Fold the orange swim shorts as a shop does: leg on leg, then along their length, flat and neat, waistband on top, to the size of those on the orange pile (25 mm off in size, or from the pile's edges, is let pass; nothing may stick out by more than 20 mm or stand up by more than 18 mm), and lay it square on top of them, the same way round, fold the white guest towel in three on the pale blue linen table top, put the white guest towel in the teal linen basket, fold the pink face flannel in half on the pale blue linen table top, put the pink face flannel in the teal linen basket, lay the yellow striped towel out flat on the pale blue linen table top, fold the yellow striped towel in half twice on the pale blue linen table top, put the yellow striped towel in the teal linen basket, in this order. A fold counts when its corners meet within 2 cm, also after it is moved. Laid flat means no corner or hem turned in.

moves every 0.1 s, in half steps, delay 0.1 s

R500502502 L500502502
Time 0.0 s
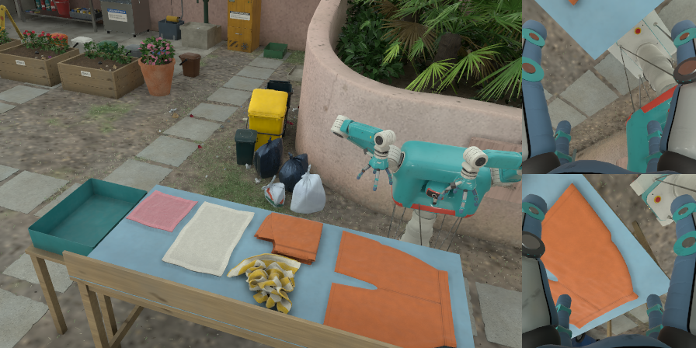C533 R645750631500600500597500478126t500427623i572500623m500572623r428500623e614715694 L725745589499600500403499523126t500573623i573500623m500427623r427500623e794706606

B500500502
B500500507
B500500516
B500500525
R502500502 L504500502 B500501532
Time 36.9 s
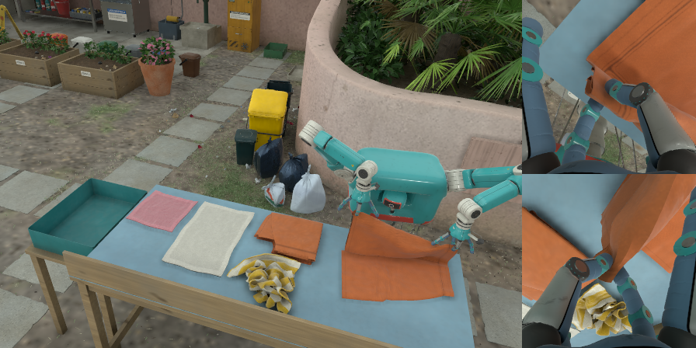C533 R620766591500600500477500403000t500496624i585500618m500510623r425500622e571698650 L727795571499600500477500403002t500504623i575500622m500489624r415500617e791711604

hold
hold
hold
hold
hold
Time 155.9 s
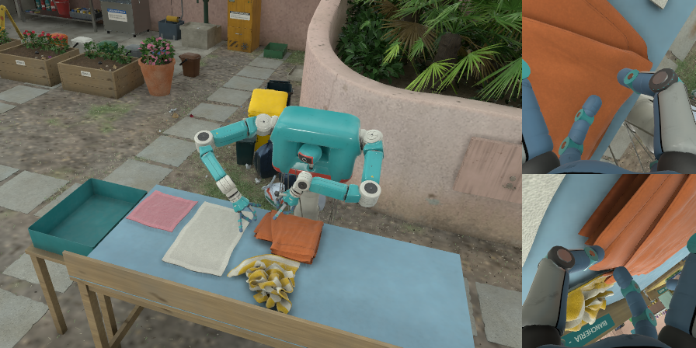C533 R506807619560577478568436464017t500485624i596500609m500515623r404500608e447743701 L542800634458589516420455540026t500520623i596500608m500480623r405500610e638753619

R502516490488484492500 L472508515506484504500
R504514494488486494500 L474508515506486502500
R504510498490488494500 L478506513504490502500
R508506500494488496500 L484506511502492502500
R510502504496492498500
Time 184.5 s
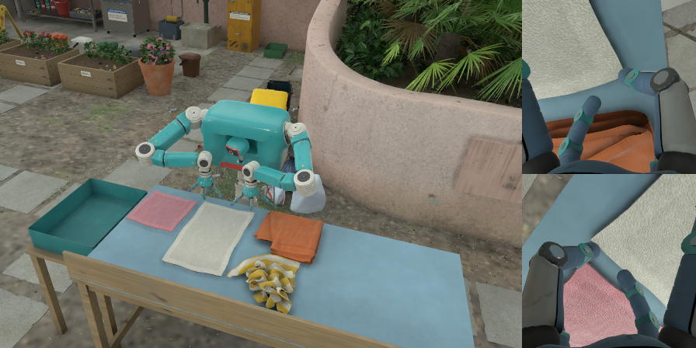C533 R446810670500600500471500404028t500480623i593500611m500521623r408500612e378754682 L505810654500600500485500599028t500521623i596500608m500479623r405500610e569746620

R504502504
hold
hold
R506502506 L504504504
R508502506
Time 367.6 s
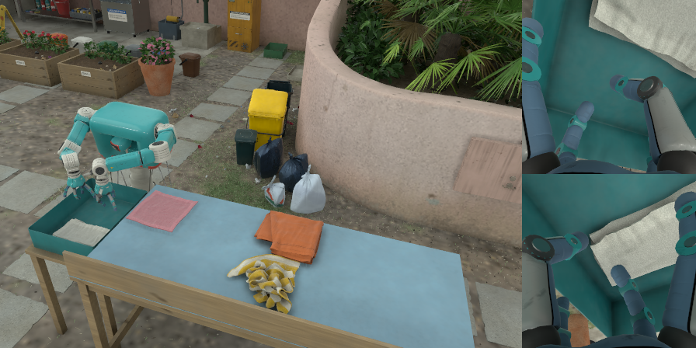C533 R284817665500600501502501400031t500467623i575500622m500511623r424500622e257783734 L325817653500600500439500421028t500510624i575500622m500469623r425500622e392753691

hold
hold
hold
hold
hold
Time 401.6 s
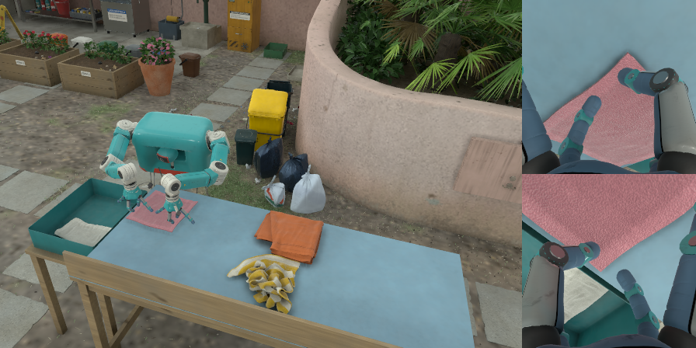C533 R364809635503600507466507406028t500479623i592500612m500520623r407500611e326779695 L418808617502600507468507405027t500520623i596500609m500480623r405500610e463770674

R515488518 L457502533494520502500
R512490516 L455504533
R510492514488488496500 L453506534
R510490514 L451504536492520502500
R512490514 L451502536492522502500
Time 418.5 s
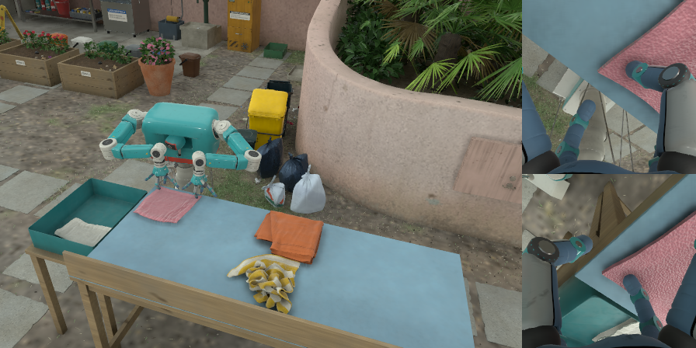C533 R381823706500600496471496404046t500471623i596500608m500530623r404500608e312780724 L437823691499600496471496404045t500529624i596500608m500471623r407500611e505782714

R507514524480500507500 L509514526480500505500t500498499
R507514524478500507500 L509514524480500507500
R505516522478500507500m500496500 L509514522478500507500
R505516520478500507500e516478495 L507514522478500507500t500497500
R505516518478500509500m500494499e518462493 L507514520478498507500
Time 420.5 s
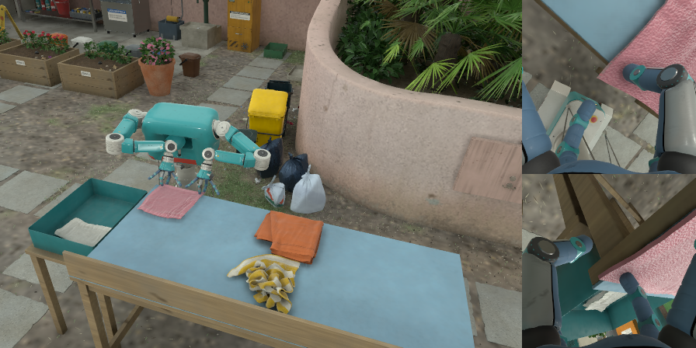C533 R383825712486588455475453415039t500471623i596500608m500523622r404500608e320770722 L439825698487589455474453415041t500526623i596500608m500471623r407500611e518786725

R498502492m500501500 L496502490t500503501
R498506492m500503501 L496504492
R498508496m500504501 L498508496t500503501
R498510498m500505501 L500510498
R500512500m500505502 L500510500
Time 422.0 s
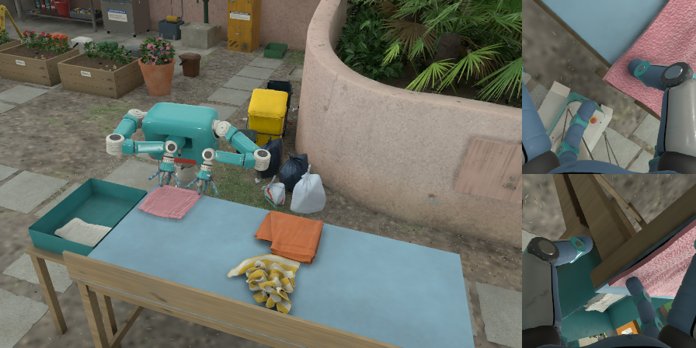C533 R383826713486588455475453416050t500471623i596500608m500535624r404500608e320771722 L439826698486588455474453416047t500532624i596500608m500471623r407500611e518786725

Rm500491499 Lt500494499
Rm500491499
Rm500491498 Lt500494499
Rm500490498
Rt500506500m500495499 L502506502t500497499m500506500
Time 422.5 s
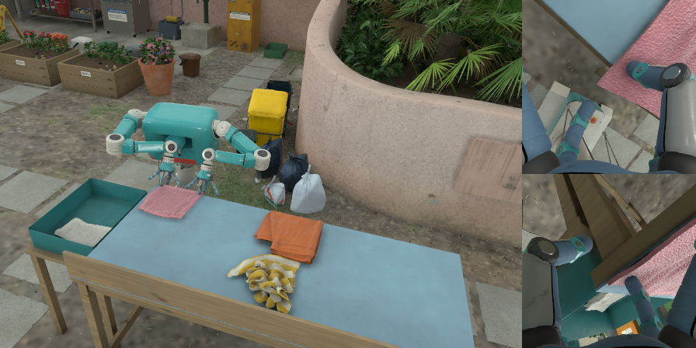C533 R383826713486588455475453416048t500471623i596500608m500532624r404500608e320771722 L439826698486588455474453416045t500530624i596500608m500471623r406500611e518786725

R500504500m500497499 L500504500t500499500
R500504496t500506499m500498499 L500502498m500506500
R500502494t500506500 L500502496t500499500m500506500
R498500494t500505500 L500502494m500506500
R498500494t500505500m500501500 L498500494m500506500
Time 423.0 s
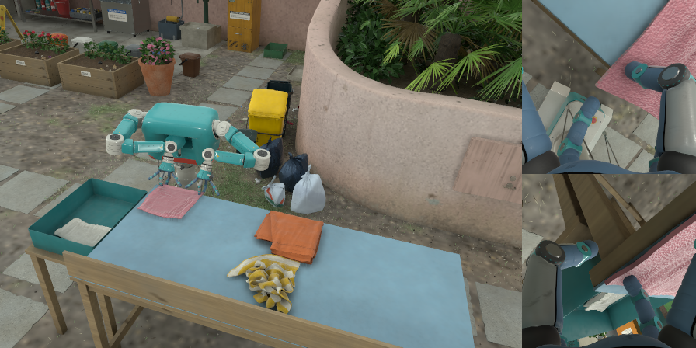C533 R383826712486588455475453416038t500478623i596500608m500530623r404500608e320771722 L439826698487588455474453416037t500528623i596500608m500478624r406500611e517786725

R498500496t500505500 L498500494m500506500
R500500496t500505500 L498500494m500506500
R500498496t500505500 L498498496m500506500
R498498494t500505500 L498498496m500507499
R498498494t500505500 L498498496m500507499
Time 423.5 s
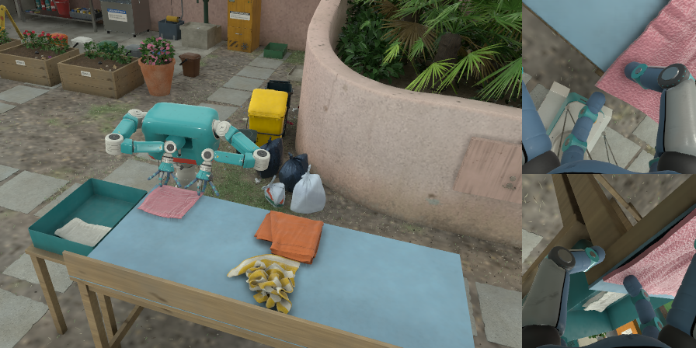C533 R382825711486588455475453415031t500486623i596500608m500530623r404500608e319771723 L438825696487589456474454415028t500528623i596500608m500486624r406500611e517786724

R498496496t500505500 L498496496m500506500
R498494496t500505500 L498494496m500505500
R498494496t500505500 L498494496m500506501
R500494496t500505500 L500494496m500507502
Rt500506500 Lm500507501
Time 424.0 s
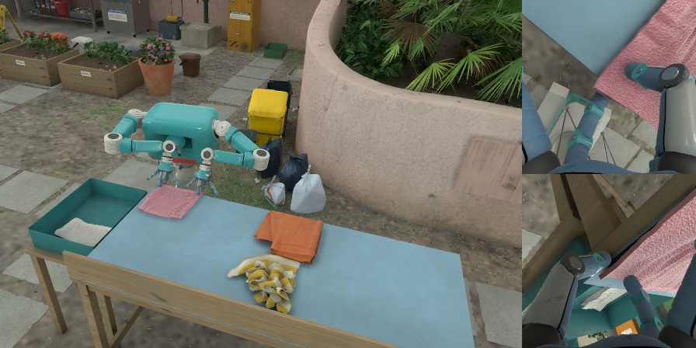C533 R381824709486588455475453415023t500494624i596500608m500530623r404500608e318770723 L438823694487589456474454415020t500528623i596500608m500494624r406500611e516785723

Rt500504497i500500501m500495499 L500500500t500493498i499500501m500509493r498500498
Rt500507495i497500503m500489497r502500502 Lt500492498i497500502m500512492r500500499
Rt500505496i495500504m500491498r503500502 Lt500493498i497500503r501500500
Ri497500503r503500502 L500502498498500502500i497500503m500509496
Rt500504498m500497500r502500502 Lt500498499i497500502m500510496r499500499
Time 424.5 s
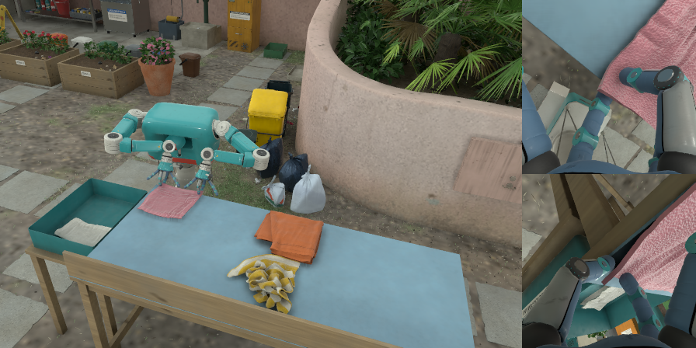C533 R382823709486588455475453415010t500499622i594500611m500523621r405500610e318769723 L438823694487589456474454415008t500521622i594500610m500500624r408500613e516785723

Rt500503499i501500499m500497499r503500503 Li497500503
Rt500503499m500496499r504500503 Lt500499500i498500502m500509496
Rt500504498m500495498r502500501
Rt500504498i501500500m500493498r501500500 Li499500500
R500500500t500505497m500492497r503500502 L498500496t500499500i501500499m500509495
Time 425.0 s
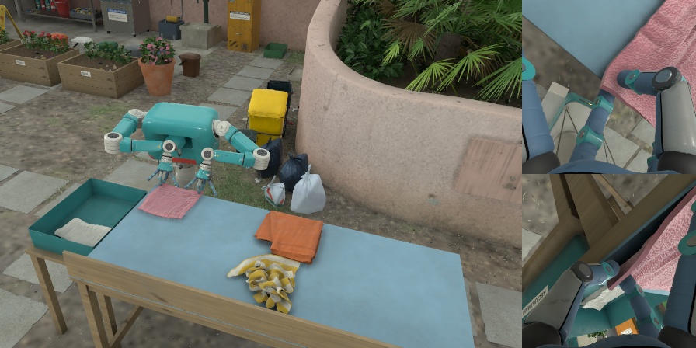C533 R382823709486588455475453415002t500504619i590500614m500520620r410500614e318769723 L438823694486589456474453415004t500519621i591500613m500501625r410500614e517785723

R500494500502500498500t500506497m500491497r504500503 L498494496502500500500
R498486498504500498500t500507496i498500501m500489496 L498484496504500498500
R498478496508500498500t500508495i496500503m500488495r503500502e494478502 L498478496506500498500t500499500m500508496
R498474496508500498500t500510494i495500503m500486493r503500502 L498474496508500498500t500497499m500509495
R498472494510500498500t500511493i495500503m500485492r503500502 L496474494510500496500t500496499i502500498m500511494r498500498
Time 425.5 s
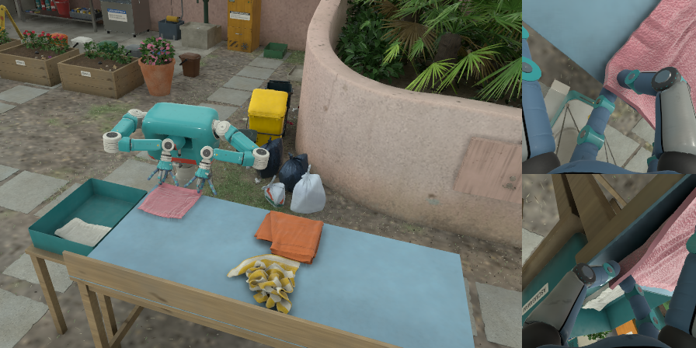C533 R381820708488590458474456414001t500505620i589500614m500519621r414500616e317767723 L437820693487590458474456414002t500519621i590500614m500504624r410500614e515782722

R498476492512500498500m500483492r503500502 L494474492512500496500t500495498m500512493r498500499
R498478492510500496500t500512492i496500502m500482491 L496476490512500498500t500494498i502500499m500513492
R498478492510500496500t500512491m500481490r502500501 L498478490510500498500t500492497m500515490r499500499
R496480490512500496500t500513490i497500502m500479489r502500501 L496480490510500496500t500491496i502500499m500517489
R496482486512500496500t500513489i497500502m500478488r502500501 L494482488512500496500t500491496m500518488r502500501
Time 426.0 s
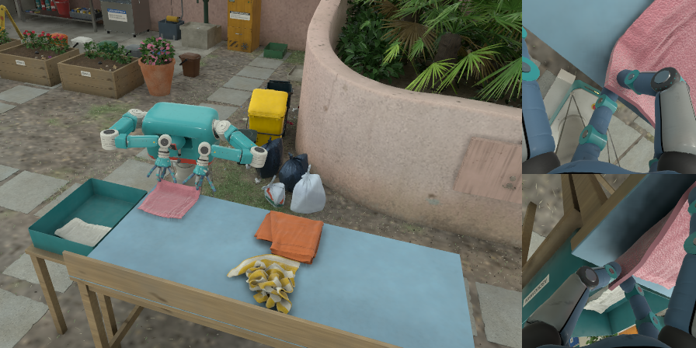C533 R381813706490594467473466410000t500507620i583500618m500519621r417500618e314764723 L437813691490594467473466410001t500519622i590500614m500504623r410500614e512778718

R496484486512500498500t500514489m500477487r503500501 L494484486512500496500t500490495i499500501m500520486r503500502
R495482484512500498500t500514488i497500501m500476486 L494484486512500498500t500489495m500521486r504500503
R493484484512500496500t500515487i497500501m500475485r503500501 L493484484512500498500t500488494i499500500m500522484r505500503
R493486482510500496500t500516486i498500501m500474484r502500501 L491486482510500496500t500487494i499500500m500523483
R493490482510500498500i498500501r502500501 L491488482510500496500t500486493i499500501m500524482
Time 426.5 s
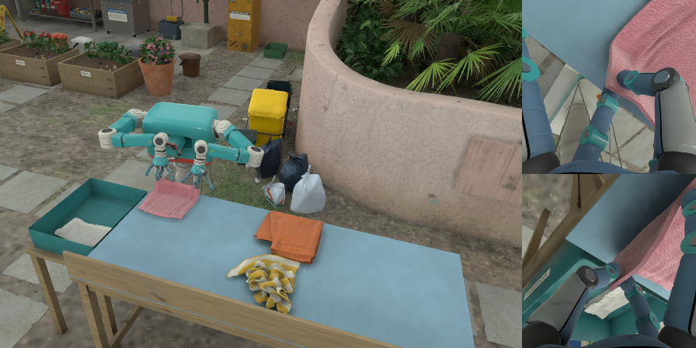C533 R379808702494597478472478407000t500507620i578500620m500519621r422500620e312763724 L435808687493597479472477407000t500519621i589500615m500505623r414500616e506775714

R493492482510500498500r502500501 L493492484510500498500i495500503m500525481r503500502
R496494486508500498500i498500501 L496496486508500498500t500485492m500526479r503500502
R498496490506500498500 L496496490504500498500t500484492i497500502m500527478r504500502e488484492
Rr501500501 Lt500483491i496500502m500528477e494484496
L500500500500500500500i496500502m500529475r503500501
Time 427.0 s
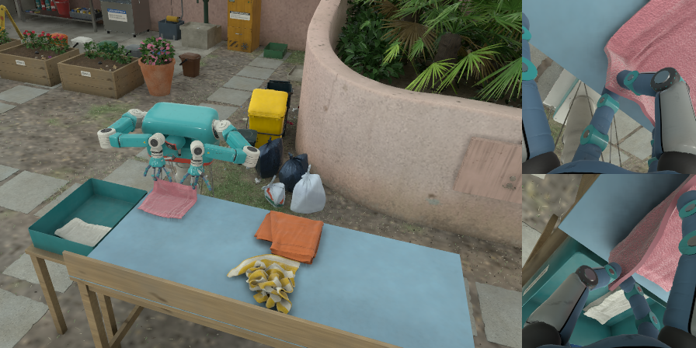C533 R378806697496599487472486405000t500507619i576500621m500518621r424500621e311763724 L433806683496599486471486405000t500519621i584500618m500505623r419500619e501773711

R500502502 Lt500482490m500530474r502500501
Lt500481489i496500502m500531472r502500501
Li496500502m500532472r502500501
Li496500502r502500501
L502502502
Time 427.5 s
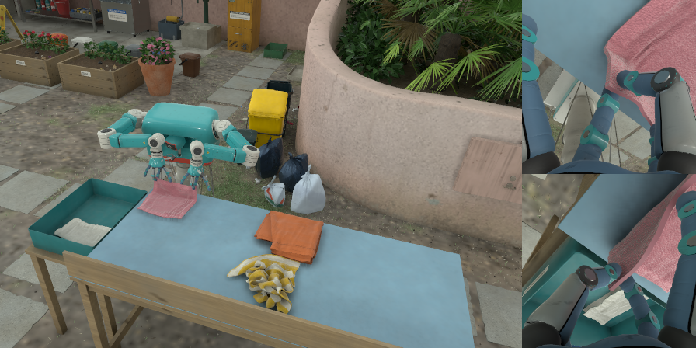C533 R378806697496599487472486405000t500507619i576500621m500518621r424500622e311763724 L433806683496599486471486405000t500519621i578500621m500506623r423500621e501772711

hold
hold
L500502502
B506500499
Li499500500 B519500495
L500504498502500500500 B534500490
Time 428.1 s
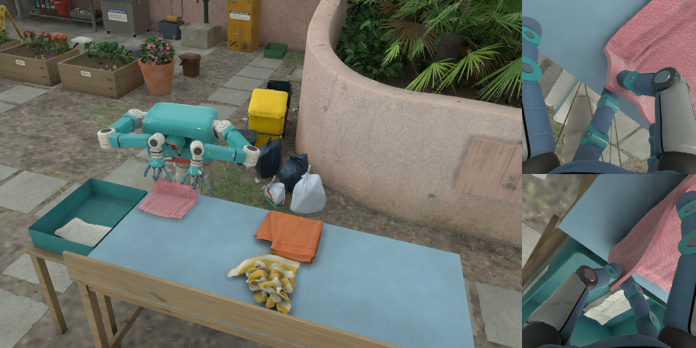C533 R378805697496599487472486405000t500507619i576500621m500518621r424500622e311763723 L433805682496599486471486405000t500519621i576500622m500506623r424500621e501773710

B544499486
B547499485
B542498487
B531498490
B515497497
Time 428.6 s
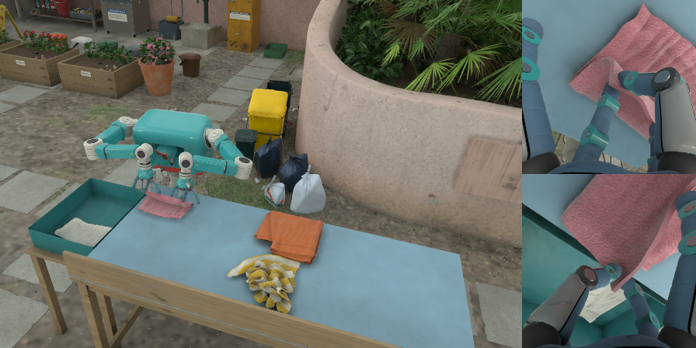C533 R367809670497599490467489406000t500507619i576500621m500518621r424500622e305762705 L422809653497599490467489406000t500519621i575500622m500506623r424500621e496772685

hold
Lr501500500
hold
hold
hold
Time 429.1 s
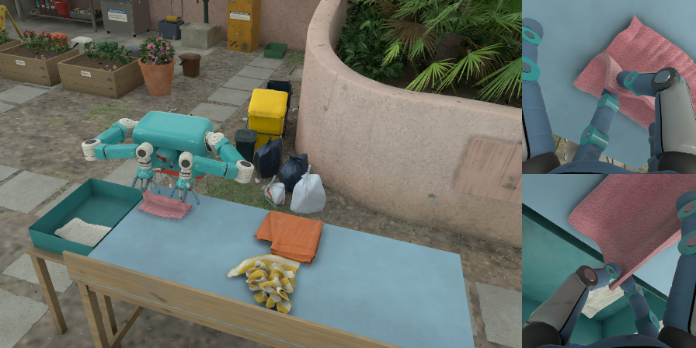C533 R369806672495599487467486407000t500507619i576500622m500518621r424500622e303761703 L424806654495599487466486407000t500519621i575500622m500506623r425500622e496770681

hold
hold
R502500506
hold
R498500506 L502502506500500500500 B500500500
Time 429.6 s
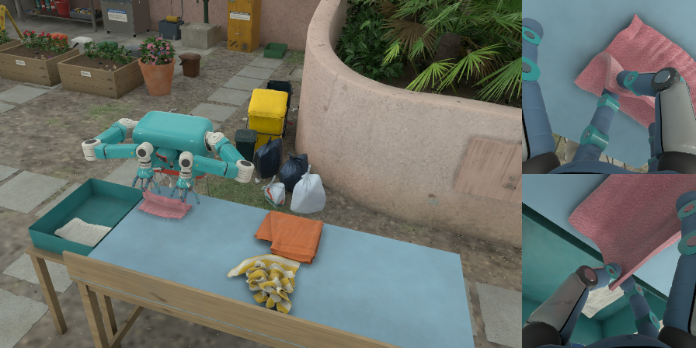C533 R369806672496599487467486407000t500507619i576500622m500518621r424500622e303761702 L424806654496599487467486407000t500519621i575500622m500506623r425500622e496770681

R498500506
hold
L500498504
hold
hold
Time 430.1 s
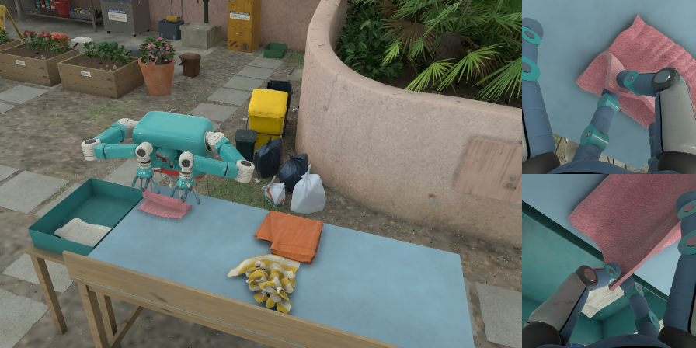C533 R368806672496599487467486407000t500507619i576500622m500518621r424500622e303761702 L424806654496599487466486407000t500519621i575500622m500506623r425500622e496770681

hold
hold
hold
R504504506 L500502508502500500500
R504506508504500498500 L500504512504500500500
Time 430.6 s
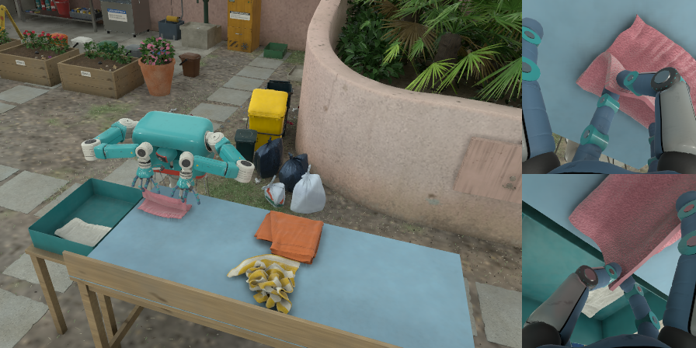C533 R368806672496599487467486407000t500507619i576500622m500518621r424500622e303761702 L424806654496599487466486407000t500519621i575500622m500506623r425500622e496770681

R504508510506498498500 L503506516506498498500
R504510510508498498500 L503508518508498498500
R504512510510498498500 L503510518510498498500
R504512508510498496500 L501512516510498498500e480508489
R504514508510498496500 L500512514510498498500e474502487
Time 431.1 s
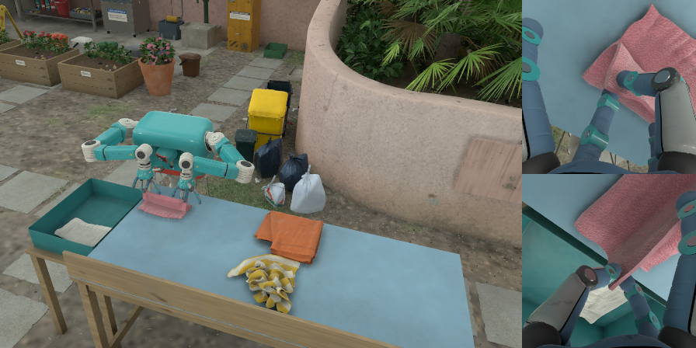C533 R369808673497600493468492406000t500507619i576500622m500518621r424500622e303763702 L425808657498600493468493406000t500518621i575500622m500505623r425500622e496771681

R504514506512498498500 L500512510510498498500e474506487
R504514504512498498500 L500512506512498498500e472514485
R502514502510500496500 L498512504512498498500
R500514502510500496500 L498512504510498498500
R500512500510498496500 L498512504510498498500
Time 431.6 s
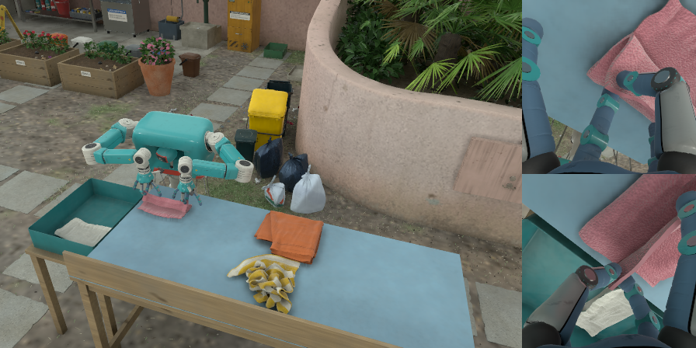C533 R369812673501600503469503405000t500507619i576500622m500518621r424500622e303767702 L426812659501600503469503405000t500518621i575500622m500505623r425500622e495770681

R500514500512498498500 L498512504510498496500
R500514498512498498500 L496512502510498496500e459508481
R500512496510498496500 L496510500510500498500e463502483
R500510494510500496500 L496510496510498498500e461504483
R498512488510500498500m500474484 L494510490512498498500
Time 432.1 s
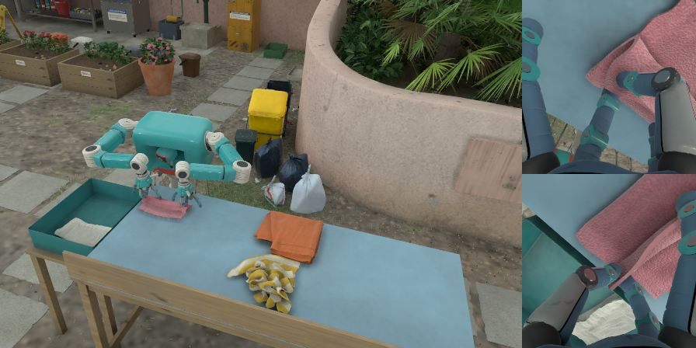C533 R368815672504599513471514405000t500507619i576500622m500518621r424500622e303770702 L425815659504599513471513405000t500518621i575500622m500505623r425500622e493770679

R495510482510498498500 L491508484510498498500
R493510480510498498500 L491508480508498498500
R495506482510498496500 L491506480508500498500
R498506488 L491504484508500498500
R498504492504498498500 L494504490e449504482
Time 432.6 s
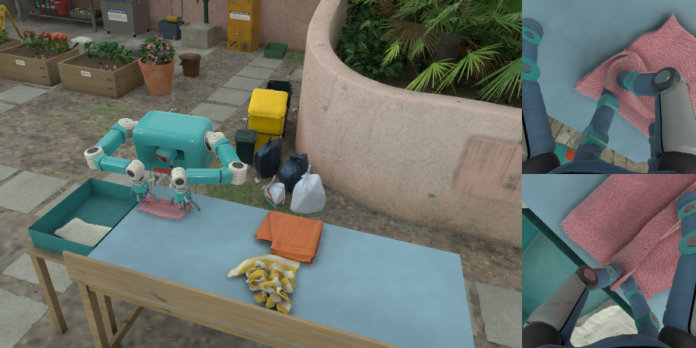C533 R367818667507597523473524407000t500507619i576500622m500518621r424500622e305772701 L424818654507597522473523407000t500518621i575500622m500505623r425500622e487771677

L496502496502498500500
hold
hold
L500500506
hold
